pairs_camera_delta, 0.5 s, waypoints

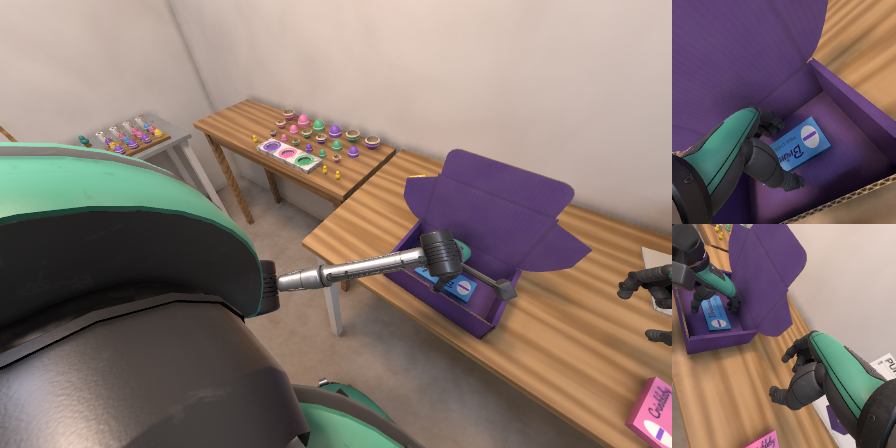R 444 128 356, 7 60 80, 2 -80 60, 27, tips 15 17 124, 15 76 125, 7 44 74, -10 40 66, -21 39 59. L 262 122 580, 7 66 75, -67 59 -46, 81, tips 15 2 125, 21 -94 125, 4 -94 125, -13 -95 122, -28 -95 107. Base. Head 42 44. Camera 551, -6 -67 -74

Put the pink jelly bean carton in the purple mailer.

R: position x=+0 y=+0 z=+0 grip=-1 thumb thumb_x=+0 thumb_y=+0 thumb_z=+0 index index_x=+0 index_y=-1 index_z=+0 middle middle_x=+0 middle_y=+0 middle_z=-1 ring ring_x=+0 ring_y=+0 ring_z=+0 little little_x=+0 little_y=+0 little_z=+0 | L: position x=-32 y=-129 z=-139 rotation rx=+7.1 ry=+8.9 rz=-1.7 grip=-1 thumb thumb_x=+0 thumb_y=+0 thumb_z=+0 index index_x=+0 index_y=+0 index_z=+0 middle middle_x=+0 middle_y=+0 middle_z=+0 ring ring_x=+0 ring_y=+0 ring_z=+0 little little_x=+0 little_y=-1 little_z=+0 | base forward=+0 left=+0 turn_left=+0.0 | head pan=-0.1 tilt=+0.0
